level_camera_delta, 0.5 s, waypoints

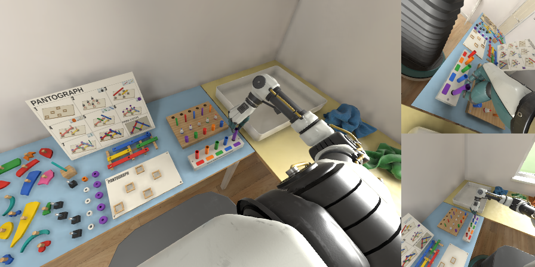R 170 579 429, 0 100 0, -89 0 -46, 4, tips 15 33 124, 16 61 126, 6 44 66, -10 41 59, -21 41 54. Base. Head -29 54. Camera 702, 1 82 57, 100 -1 0

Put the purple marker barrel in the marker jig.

R500512499500500500496t500506498i501494498m500500500r500500501l500500501 B500500500 E500500
